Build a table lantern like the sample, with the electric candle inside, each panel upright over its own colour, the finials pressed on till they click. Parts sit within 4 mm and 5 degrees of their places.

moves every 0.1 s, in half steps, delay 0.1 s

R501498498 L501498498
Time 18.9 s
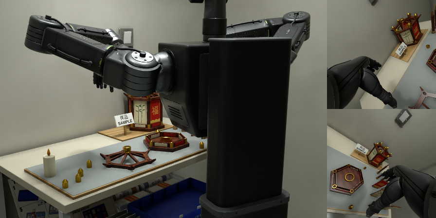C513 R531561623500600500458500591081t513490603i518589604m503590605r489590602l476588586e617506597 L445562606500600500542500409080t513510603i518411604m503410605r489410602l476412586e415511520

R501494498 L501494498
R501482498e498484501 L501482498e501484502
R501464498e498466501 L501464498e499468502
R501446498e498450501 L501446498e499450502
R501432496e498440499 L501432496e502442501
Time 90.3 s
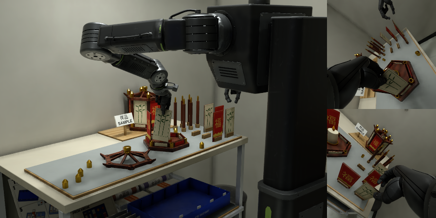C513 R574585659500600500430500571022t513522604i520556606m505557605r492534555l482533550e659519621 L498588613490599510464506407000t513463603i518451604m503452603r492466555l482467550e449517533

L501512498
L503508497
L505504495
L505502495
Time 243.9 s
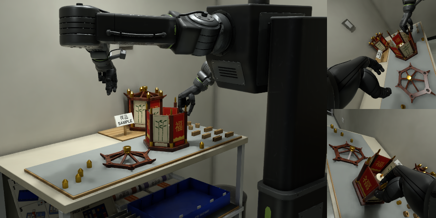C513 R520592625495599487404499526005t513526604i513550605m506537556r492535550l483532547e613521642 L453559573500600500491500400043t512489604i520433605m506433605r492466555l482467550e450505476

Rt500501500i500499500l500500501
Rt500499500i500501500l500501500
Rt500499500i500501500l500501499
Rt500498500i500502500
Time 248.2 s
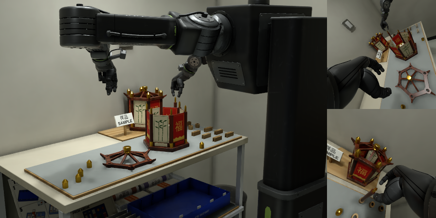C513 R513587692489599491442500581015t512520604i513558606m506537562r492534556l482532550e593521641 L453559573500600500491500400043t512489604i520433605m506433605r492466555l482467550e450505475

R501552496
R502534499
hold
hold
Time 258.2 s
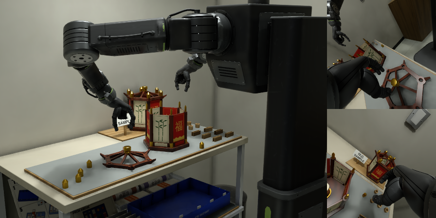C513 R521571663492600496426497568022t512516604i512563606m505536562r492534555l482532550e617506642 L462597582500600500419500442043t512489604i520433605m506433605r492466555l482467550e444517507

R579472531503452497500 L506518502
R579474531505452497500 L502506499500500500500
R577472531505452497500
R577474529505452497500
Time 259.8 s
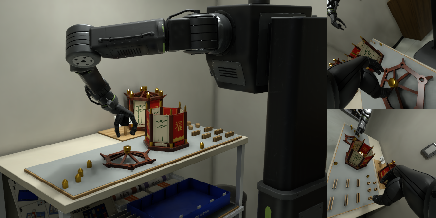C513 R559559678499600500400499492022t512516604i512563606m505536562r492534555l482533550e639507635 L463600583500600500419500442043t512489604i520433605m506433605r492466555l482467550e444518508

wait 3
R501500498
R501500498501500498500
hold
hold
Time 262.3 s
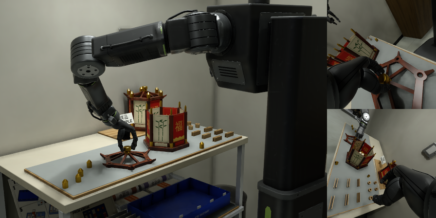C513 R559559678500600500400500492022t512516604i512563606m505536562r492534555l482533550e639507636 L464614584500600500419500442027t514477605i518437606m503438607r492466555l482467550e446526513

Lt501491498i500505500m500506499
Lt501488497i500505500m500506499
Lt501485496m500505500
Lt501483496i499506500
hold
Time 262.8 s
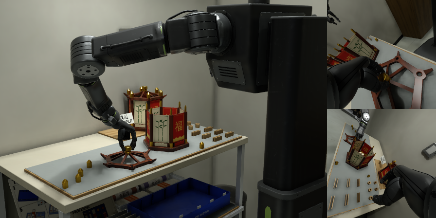C513 R559559678500600500400500492022t512516604i512563606m505536562r492534555l482533550e639507636 L464614583500600500419500442020t514473605i518439607m502441607r492466555l482467550e446526513

Lm501505499
Lt499487496
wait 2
L502480499
L502458499
L503428503
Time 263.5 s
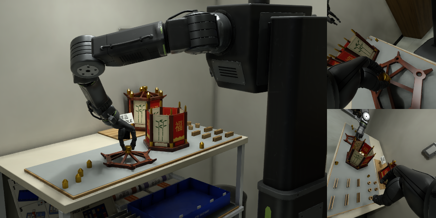C513 R559559678500600500400500492022t512516604i512563606m505536562r492534555l482533550e639507636 L464612583500600500419500442020t513472605i518439608m503440608r492466555l482467550e446524512

L507404506
R501498496 L510384511e492440485
L513370514e493432488
L516364519
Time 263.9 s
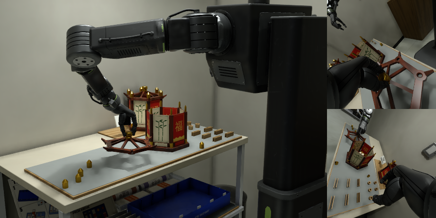C513 R559559678500600500400500492022t512516604i512563606m505536562r492534555l482533550e639507636 L465592586500600500419500442020t513472605i518439608m503440608r492466555l482467550e444515509

L521362522
L530368535
L541376548500498500500e504444530
L556398569e509448560
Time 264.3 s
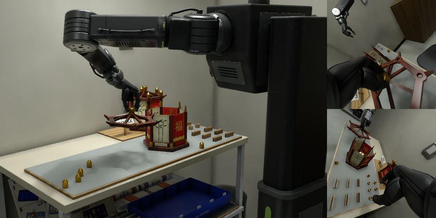C513 R559559678500600500400500492022t512516604i512563606m505536562r492534555l482533550e639507636 L469574590500600500419500442020t513472605i518439608m503440608r492466555l482467550e444506509

L567420584e514458587
L577448599e521472607
L583470607e528482613
L587488608e536490619
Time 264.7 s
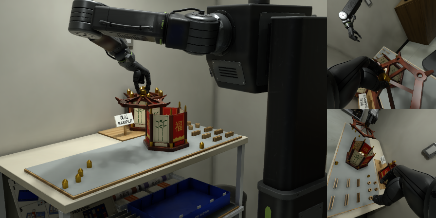C513 R559559678500600500400500492022t512516604i512563606m505536562r492534555l482533550e639507636 L481563606500600499419499441020t513472605i518439608m503440608r492466555l482467550e447500524

L587496608502498499500e545496620
L584500603e550504615
L578502595e553510605
L562504577e548510585
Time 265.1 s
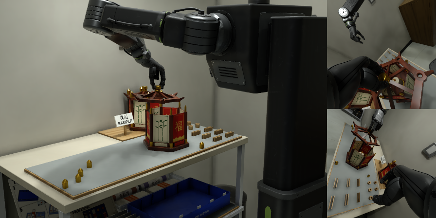C513 R559559678500600500400500492022t512516604i512563606m505536562r492534555l482533550e639507636 L494563623500600499420500441020t513472605i518439608m503440608r492466555l482467550e455499542

L547508556
L527508532
hold
hold
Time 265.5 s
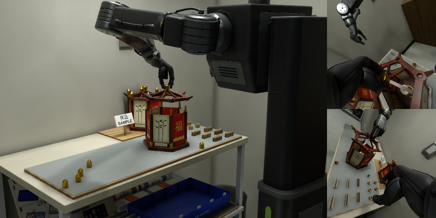C513 R559559678500600500400500492022t512516604i512563606m505536562r492534555l482533550e639507636 L501564631500600500420500441020t513472605i518439608m503440608r492466555l482467550e459500550

hold
hold
hold
hold
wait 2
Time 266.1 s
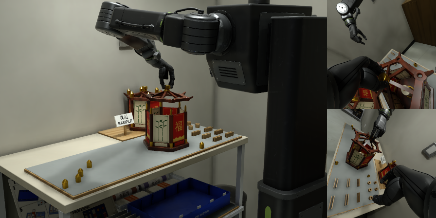C513 R559559678500600500400500492022t512516604i512563606m505536562r492534555l482533550e639507636 L501565631500600500420500440020t513472605i518439608m503440608r492466555l482467550e459500550

L497498495
hold
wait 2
L497506495501498498500
L496516493501496496500
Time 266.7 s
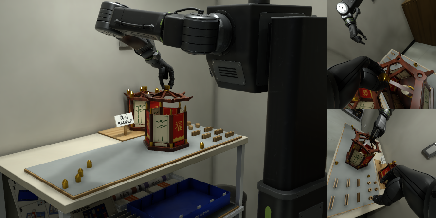C513 R559559678500600500400500492022t512516604i512563606m505536562r492534555l482533550e639507636 L500565631500600500420500440020t513472605i518439608m503440608r492466555l482467550e459501550

L494524492502494494500
L496526493502494494500
L497522495
L499520496
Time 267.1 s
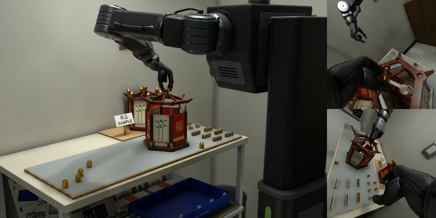C513 R559559678500600500400500492022t512516604i512563606m505536562r492534555l482533550e639507636 L500569630503600501422503438020t513472605i518439608m503440608r492466555l482467550e458504549

L499516496
L499516496
L499518496
L499522496
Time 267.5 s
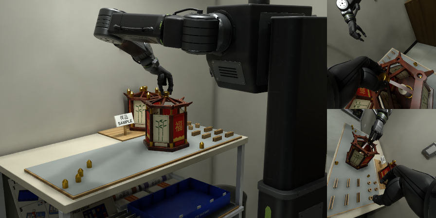C513 R559559678500600500400500492022t512516604i512563606m505536562r492534555l482533550e639507636 L499572630504600501422503438020t513472605i518439608m503440608r492466555l482467550e458506549

L501526498
L501526498
L501518496
hold
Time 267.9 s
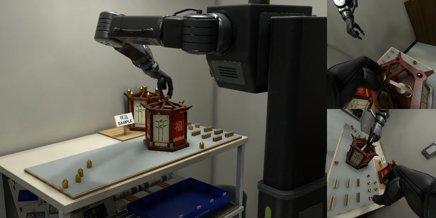C513 R559559678500600500400500492022t512516604i512563606m505536562r492534555l482533550e639507636 L499576630504600501422503438020t513472605i518439608m503440608r492466555l482467550e458509550

hold
hold
Lt499499499i499505499m501504499
L501500498t499500500i500502500m500502500
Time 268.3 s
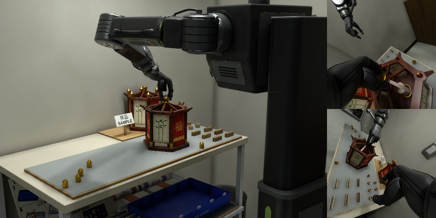C513 R559559678500600500400500492022t512516604i512563606m505536562r492534555l482533550e639507636 L499577630504600501422503438021t513473605i518439608m503440608r492466555l482467550e458509550

Lt500499500i500499500m500499500
L499496498t500499500i500498500m500498500
Re496500501 L497480495t501500500i500497500m500497500e500486500
L492462490t500502500i499497500m500497500e494478490
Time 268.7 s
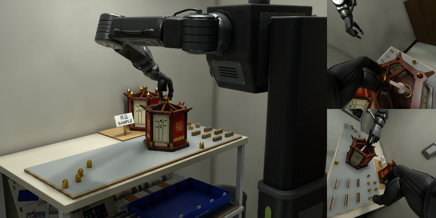C513 R559559678500600500400500492022t512516604i512563606m505536562r492534555l482533550e639507636 L499576630503600501422503438025t513475606i518437608m503438608r492466555l482467550e458509550

L471456469t500506499i499496499m500495499e481472470
L446462446t500511499i501496498m501493498e465482443
L421470425500502500500t500513499i502495498m502492498e455490420
L406478411i502497499m502496499e454496409
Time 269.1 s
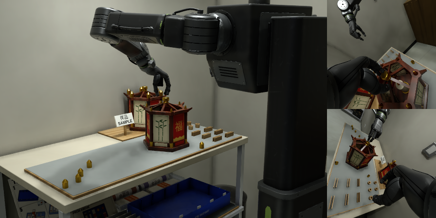C513 R559559678500600499400500492022t512516604i512563606m505536562r492534555l482533550e639507636 L493570624503600501422503438040t513484605i519433606m504431606r492466555l482467550e454504542

L399482405i501499500m501501499e458494402
L396486402498502501500
L398490402i500501500
L396492402
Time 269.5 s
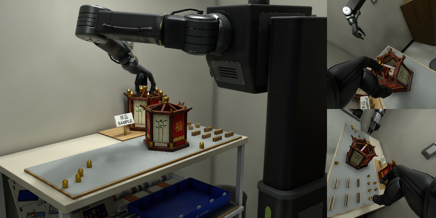C513 R559559678500600500400500492022t512516604i512563606m505536562r492534555l482533550e639507636 L476568609503600501421503439045t513489604i520431606m505432605r492466555l482467550e447504525

L396500402499502502500e482512406
L396508402e487510416
L400524403498504501500
L403540406
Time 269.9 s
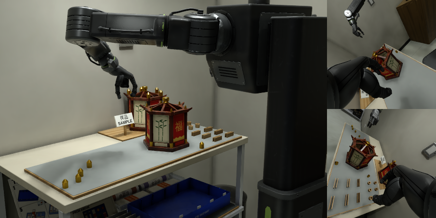C513 R559559678500600500400500492022t512516604i512563606m505536562r492534555l482533550e639507636 L459568594502600502420503439045t513489604i520432606m505432605r492466555l482467550e444506510

L409562414498502501500
L416578420498502501500
L424594428499502504500
L431602432e500538494
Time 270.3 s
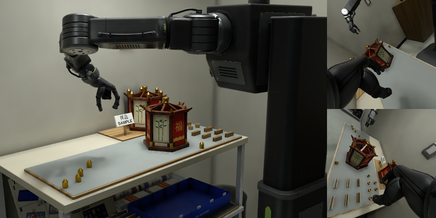C513 R559559678500600500400500492022t512516604i512563606m505536562r492534555l482533550e639507636 L445580581502600501420502440045t513489604i520432606m505432605r492466555l482467550e444512502

L436608437499502504500
L441610441
L446606446499502502500
L451600452
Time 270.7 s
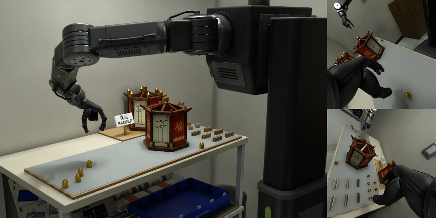C513 R559559678500600500400500492022t512516604i512563606m505536562r492534555l482533550e639507636 L435598571501600500419501441045t513489604i520432606m505432605r492466555l482467550e444519502

L464586464
L480568476
L492542490
L499520496
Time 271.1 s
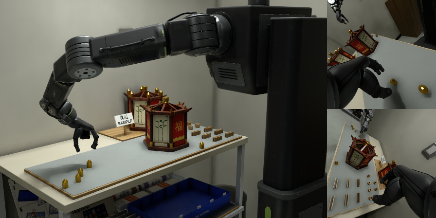C513 R559559678500600500400500492022t512516604i512563606m505536562r492534555l482533550e639507636 L430611567501600500419501442045t513489604i520432606m505432605r492466555l482467550e445526505

hold
L501500498499500502500
hold
hold
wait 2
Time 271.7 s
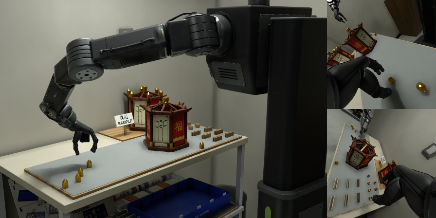C513 R559559678500600500400500492022t512516604i512563606m505536562r492534555l482533550e639507636 L429611567500600500419500442045t513489604i520432606m505432605r492466555l482467550e445527506

L502498499
L506506500t500495500i500505500m501505500
L512522503
L515538504t500499500i500502500m500502500
L515548504t500495499i500503499m500502499r500500499l500500499
L512550503t500499500i500501500m500501500r499500500l501500500
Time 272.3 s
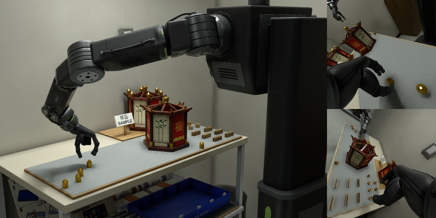C513 R559559678500600500400500492022t512516604i512563606m505536562r492534555l482533550e639507636 L431616567500600500419500442036t513485604i520436605m505436605r492466555l482467550e446530508

L506550500t500498500i500503500m500502500r499500500
L504540499t500494499i500504499m500504499r500500498l500500499
L502524499t500500501i501500500m500501500r501500500l500499500
Lt500501500i500498500m500499500l500500501
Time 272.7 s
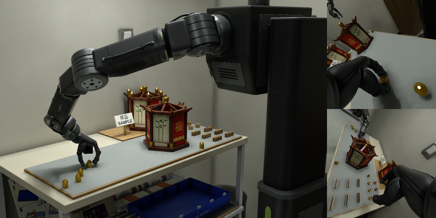C513 R559559678500600500400500492022t512516604i512563606m505536562r492534555l482533550e639507636 L432623568500600500419500442030t513482604i520439605m505439605r492466554l482467549e448535511

Lm500498501r500500501l500500501
Li500499500
Lt500501500
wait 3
L502498501
hold
hold
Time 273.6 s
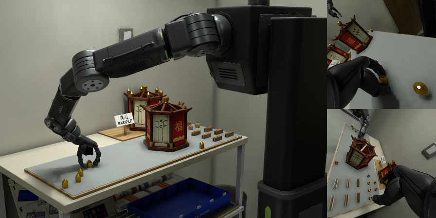C513 R559559678500600500400500492022t512516604i512563606m505536562r492534555l482533550e639507636 L432624568500600500419500442034t512484604i520438605m505437605r492466555l482467550e448535511

Lt500496501i498502501m499502501
hold
Lt500495500m499502500
Lt501494500i499504500m499503500
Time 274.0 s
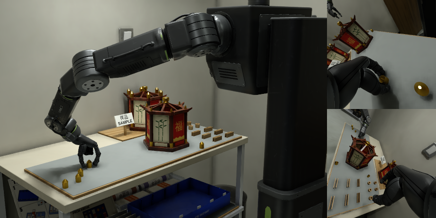C513 R559559678500600500400500492022t512516604i512563606m505536562r492534555l482533550e639507636 L432624568500600500419500442028t513480605i518439606m504439606r492466555l482467550e448535511

Lt501494500m499503500
Lt501494500i500504500m499503500
Lt501494499i500504499m500504499
Lm500504499
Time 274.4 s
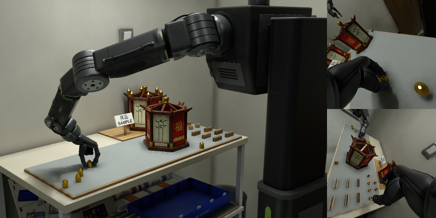C513 R559559678500600500400500492022t512516604i512563606m505536562r492534555l482533550e639507636 L432624568500600500419500442017t514473605i518444606m503443606r492466555l482467550e448535511

hold
Lt500496500
Lt500495500i500502500
Lt499494499i500503499
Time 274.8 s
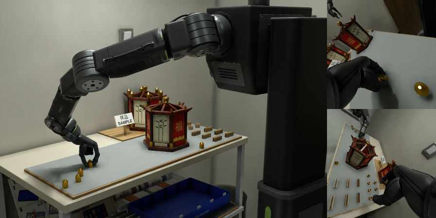C513 R559559678500600500400500492022t512516604i512563606m505536562r492534555l482533550e639507636 L432624568500600500419500442013t514470605i518444606m504446605r492466555l482467550e448535511

Li500504499
Lt499497499
L502490499t499499499
L504474501
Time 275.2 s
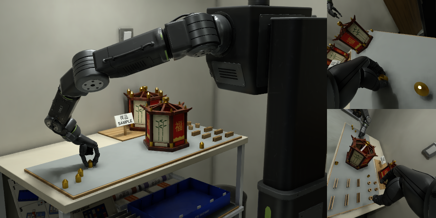C513 R559559678500600500400500492022t512516604i512563606m505536562r492534555l482533550e639507636 L432623568500600500419500442013t512470605i518445605m503445605r492466555l482467550e448535511

L510454509
L519436522
L530420535
L539404550
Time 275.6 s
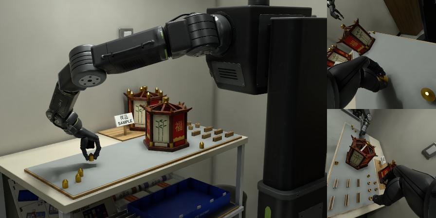C513 R559559678500600500400500492022t512516604i512563606m505536562r492534555l482533550e639507636 L434615571500600500419500442013t512471604i518445605m503445605r492466555l482467550e446529508

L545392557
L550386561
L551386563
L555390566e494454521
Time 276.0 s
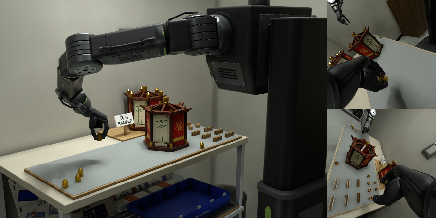C513 R559559678500600500400500492022t512516604i512563606m505536562r492534555l482533550e639507636 L443595582500600500419500442013t512471604i518445605m503445605r492466555l482467550e445521507

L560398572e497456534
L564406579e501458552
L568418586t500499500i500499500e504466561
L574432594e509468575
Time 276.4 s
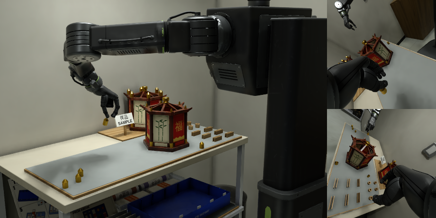C513 R559559678500600500400500492022t512516604i512563606m505536562r492534555l482533550e639507636 L451581593500600500419500442010t512469604i518447605m503446605r492466555l482467550e444514513

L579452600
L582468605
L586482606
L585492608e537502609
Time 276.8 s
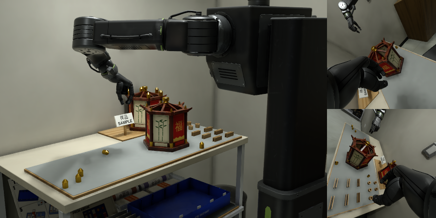C513 R559559678500600500400500492022t512516604i512563606m505536562r492534555l482533550e639507636 L464575610500600499419500442012t512470604i518446605m503446605r492466555l482467550e447512528

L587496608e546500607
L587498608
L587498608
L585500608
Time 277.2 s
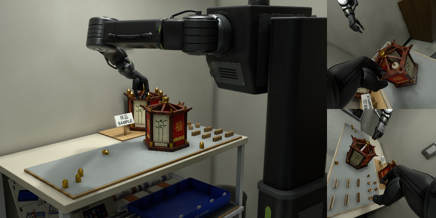C513 R559559678500600500400500492022t512516604i512563606m505536562r492534555l482533550e639507636 L478575628500600499419500442012t512470604i518446605m503446605r492466555l482467550e455512545

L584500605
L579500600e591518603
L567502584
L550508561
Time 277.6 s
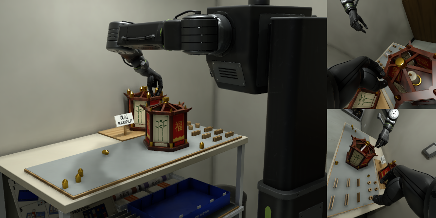C513 R559559678500600500400500492022t512516604i512563606m505536562r492534555l482533550e639507636 L493575647500600499419500442012t512470604i518446605m503446605r492466555l482467550e469515561

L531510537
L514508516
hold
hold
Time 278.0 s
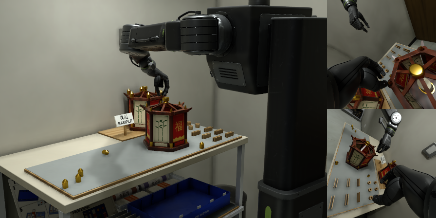C513 R559559678500600500400500492022t512516604i512563606m505536562r492534555l482533550e639507636 L495576650500600500419500442012t512470604i518446605m503446605r492466555l482467550e475517566

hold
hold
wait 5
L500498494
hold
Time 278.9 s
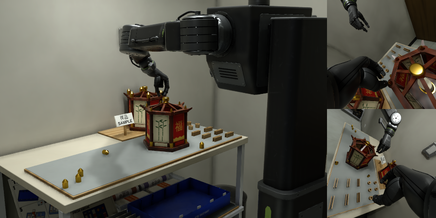C513 R559559678500600500400500492022t512516604i512563606m505536562r492534555l482533550e639507636 L495576650500600500419500442012t512470604i518446605m503446605r492466555l482467550e475517566

hold
hold
hold
Lt500501501i500498501
Lt500510502i499490502m500507495
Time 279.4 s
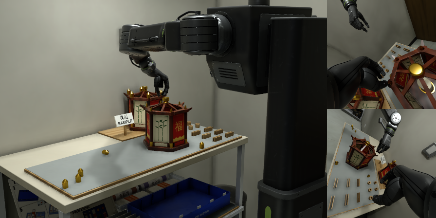C513 R559559678500600500400500492022t512516604i512563606m505536562r492534555l482533550e639507636 L495576650500600500419500442013t512471605i518444606m503446605r492466555l482467550e474517566

Lt500523502i497481502m501516481
Lt501530500i496472499m501517467
Lt501529497i496478497m502509469
Lt501520497i498486497m501501479
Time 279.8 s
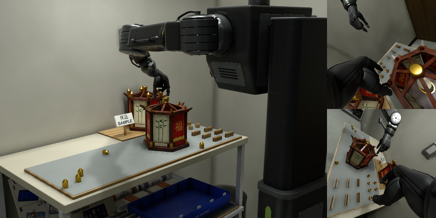C513 R559559678500600500400500492022t512516604i512563606m505536562r492534555l482533550e639507636 L495576650500600500419500442047t512500606i514417606m505464573r492466555l482467550e474517566

Lm500500490
hold
Lm500500498
L493498488503500503500t500495501i500506501
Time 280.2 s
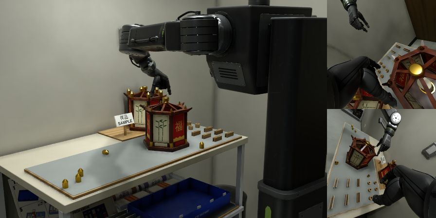C513 R559559678500600500400500492022t512516604i512563606m505536562r492534555l482533550e639507636 L495576650500600500419500442059t513510603i513413605m505464563r492466555l482467550e474517566

L482498474507500506500t500489501i499512501
L465496453512498509500t500485501i500511500
L446494430517496513500t500488500i500507499e419466423
L433494412523494516500t500489500i500507499
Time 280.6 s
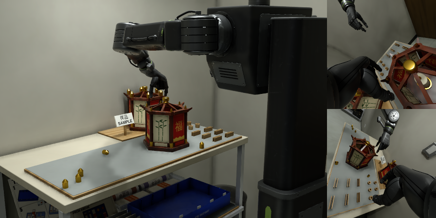C513 R559559678500600499400500492022t512516604i512563606m505536562r492534555l482533550e639507636 L489576643494600507420499441036t513494605i513427605m505463563r492466555l482467550e466514559

L424494397526494519500t500488500i500511500
L419496392528494520500t500493500i500508500
L418496389527494522500t500496500m500500499l500500499e433464372
L418502389527494522500t500502500i500502500m500501500l501500500e446468376
